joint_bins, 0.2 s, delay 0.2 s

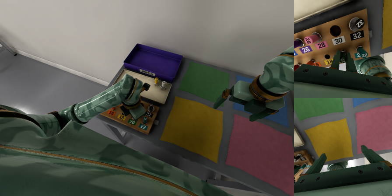R joints 115 40 -122 117 -108 79 -129, 412 -181 182, 0 0 -100, -1 -100 0, 110. L joints 16 28 -38 128 145 156 136, 306 167 53, -1 0 -100, -50 -87 0, 18. Torso joints 357. Base. Camera 122 27 578, 48 20 -86, 39 -92 0

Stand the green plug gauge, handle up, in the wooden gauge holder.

128 128 128 128 128 128 128 255 128 128 128 128 128 128 128 80 128 128 128 128
